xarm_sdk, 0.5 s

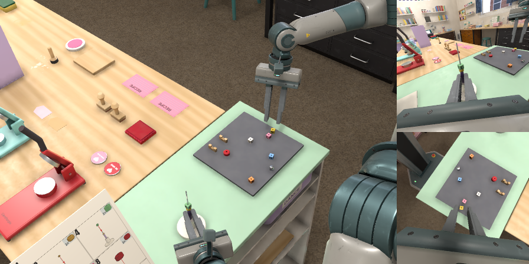R 545 -185 868, -12 29 -95, 93 38 0, 27. L 498 240 867, 81 -47 -35, -51 -86 -2, 9. Base. Camera -3 624 1833, 52 -46 -72, -73 -68 -8
right.set_servo_cartesian([545.4, -185.0, 867.5, -180.0, -18.4, 112.2])
right.set_gripper_position(183)
left.set_servo_cartesian([497.5, 239.6, 867.1, -177.4, -69.8, -33.0])
left.set_gripper_position(59)
base.move(0.0, 0.0, 0.0)

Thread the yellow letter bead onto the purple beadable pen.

right.set_servo_cartesian([546.1, -194.3, 864.3, -180.0, -18.4, 112.4])
left.set_servo_cartesian([497.5, 239.5, 866.0, -177.9, -69.7, -32.6])
left.set_gripper_position(2)
base.move(-0.1, 0.2, 0.0)
